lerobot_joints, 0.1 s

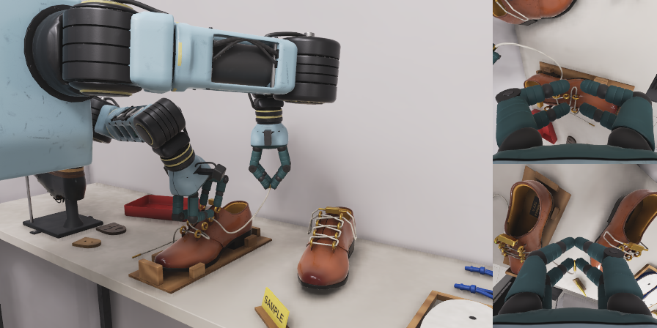R joints 84 34 -88 85 -97 86 -69, 540 -147 181, 5 1 -100, 50 -87 2, 0, tips 19 -7 130, 19 7 130, -19 8 131, -19 -9 131. L joints 65 -5 -93 103 35 -101 107, 364 -119 144, 51 -2 -86, -86 -7 -51, 12, tips 19 14 109, 19 -14 109, -19 -14 109, -19 14 109. Torso joints 770. Base. Camera -231 -683 396, 77 61 -18, 62 -79 -2
{"right_j1.pos": 84.0, "right_j2.pos": 34.0, "right_j3.pos": -88.0, "right_j4.pos": 85.0, "right_j5.pos": -96.9, "right_j6.pos": 85.9, "right_j7.pos": -69.0, "right_grip.pos": 0, "right_thumb_x.pos": 18.6, "right_thumb_y.pos": -6.7, "right_thumb_z.pos": 130.2, "right_index_x.pos": 18.6, "right_index_y.pos": 6.6, "right_index_z.pos": 130.3, "right_middle_x.pos": -18.6, "right_middle_y.pos": 8.0, "right_middle_z.pos": 130.7, "right_ring_x.pos": -18.6, "right_ring_y.pos": -8.6, "right_ring_z.pos": 130.6, "left_j1.pos": 65.3, "left_j2.pos": -5.0, "left_j3.pos": -93.5, "left_j4.pos": 102.7, "left_j5.pos": 35.4, "left_j6.pos": -101.3, "left_j7.pos": 107.2, "left_grip.pos": 11, "left_thumb_x.pos": 18.6, "left_thumb_y.pos": 14.0, "left_thumb_z.pos": 109.2, "left_index_x.pos": 18.6, "left_index_y.pos": -14.0, "left_index_z.pos": 109.1, "left_middle_x.pos": -18.6, "left_middle_y.pos": -14.3, "left_middle_z.pos": 109.0, "left_ring_x.pos": -18.6, "left_ring_y.pos": 14.4, "left_ring_z.pos": 108.9, "t1.pos": 770.4, "forward.pos": 0.0, "left.pos": 0.0, "turn_left.pos": 0.0}

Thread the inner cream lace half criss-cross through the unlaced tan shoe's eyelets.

{"right_j1.pos": 84.0, "right_j2.pos": 30.3, "right_j3.pos": -89.1, "right_j4.pos": 84.9, "right_j5.pos": -95.9, "right_j6.pos": 86.7, "right_j7.pos": -96.4, "right_grip.pos": 0, "right_thumb_x.pos": 18.6, "right_thumb_y.pos": -5.0, "right_thumb_z.pos": 129.9, "right_index_x.pos": 18.6, "right_index_y.pos": 3.5, "right_index_z.pos": 129.1, "right_middle_x.pos": -18.6, "right_middle_y.pos": 4.2, "right_middle_z.pos": 129.1, "right_ring_x.pos": -18.6, "right_ring_y.pos": -4.4, "right_ring_z.pos": 129.0, "left_j1.pos": 65.3, "left_j2.pos": -5.1, "left_j3.pos": -93.6, "left_j4.pos": 102.7, "left_j5.pos": 35.2, "left_j6.pos": -101.4, "left_j7.pos": 107.3, "left_grip.pos": 10, "left_thumb_x.pos": 18.6, "left_thumb_y.pos": 14.1, "left_thumb_z.pos": 109.3, "left_index_x.pos": 18.6, "left_index_y.pos": -13.3, "left_index_z.pos": 108.6, "left_middle_x.pos": -18.6, "left_middle_y.pos": -14.8, "left_middle_z.pos": 108.8, "left_ring_x.pos": -18.6, "left_ring_y.pos": 14.4, "left_ring_z.pos": 108.8, "t1.pos": 770.4, "forward.pos": 0.0, "left.pos": 0.0, "turn_left.pos": 0.0}
